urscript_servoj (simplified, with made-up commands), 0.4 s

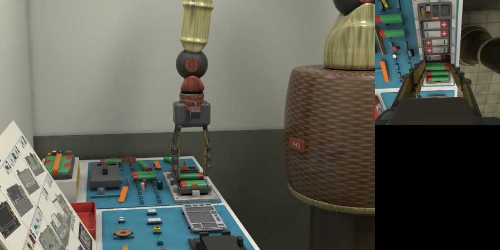R joints 23 29 42 103 0 6 82, 420 -164 884, 0 0 -100, -97 26 0, 64. Torso joints 410. Base. Camera 1009 1130 1270, -40 -90 -18, -91 41 0
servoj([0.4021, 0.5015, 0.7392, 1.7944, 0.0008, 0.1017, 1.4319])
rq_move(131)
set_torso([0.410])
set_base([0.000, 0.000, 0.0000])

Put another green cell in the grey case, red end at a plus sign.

servoj([0.4003, 0.5271, 0.7452, 1.7740, -0.0002, 0.0904, 1.4353])
rq_move(138)
set_base([0.000, 0.000, 0.0001])
